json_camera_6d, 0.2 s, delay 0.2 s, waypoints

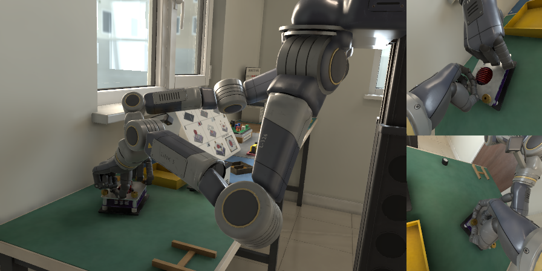R -172 137 965, -5 98 21, 29 21 -93, 7, tips 13 31 106, 24 63 108, 7 44 71, -10 40 63, -21 39 57. L -226 160 870, -14 95 27, 72 29 -63, 0, tips 18 -41 104, 21 -51 106, 7 -45 63, -10 -43 56, -22 -42 51. Base. Camera 386, 5 -98 -21
{"right": {"position": [-0.172, 0.137, 0.965], "rotation": [0.955, -0.012, 0.297, 0.293, 0.214, -0.932], "gripper": 0.007, "thumb": [0.013, 0.031, 0.106], "index": [0.024, 0.063, 0.108], "middle": [0.007, 0.044, 0.071], "ring": [-0.010, 0.040, 0.063], "little": [-0.021, 0.039, 0.057]}, "left": {"position": [-0.226, 0.160, 0.870], "rotation": [0.677, -0.111, 0.727, 0.723, 0.287, -0.629], "gripper": 0.000, "thumb": [0.018, -0.041, 0.104], "index": [0.021, -0.051, 0.106], "middle": [0.007, -0.045, 0.063], "ring": [-0.010, -0.043, 0.056], "little": [-0.022, -0.042, 0.051]}, "base": [0.000, 0.000, 0.000]}

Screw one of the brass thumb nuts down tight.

{"right": {"position": [-0.172, 0.137, 0.964], "rotation": [0.955, -0.013, 0.297, 0.293, 0.214, -0.932], "gripper": 0.000, "thumb": [0.015, 0.042, 0.104], "index": [0.023, 0.050, 0.105], "middle": [0.006, 0.044, 0.071], "ring": [-0.010, 0.040, 0.063], "little": [-0.021, 0.039, 0.057]}, "left": {"position": [-0.225, 0.172, 0.872], "rotation": [0.679, -0.110, 0.726, 0.723, 0.271, -0.635], "gripper": 0.000, "thumb": [0.018, -0.045, 0.103], "index": [0.021, -0.045, 0.104], "middle": [0.007, -0.045, 0.063], "ring": [-0.010, -0.042, 0.057], "little": [-0.022, -0.042, 0.051]}, "base": [0.000, 0.000, 0.000]}
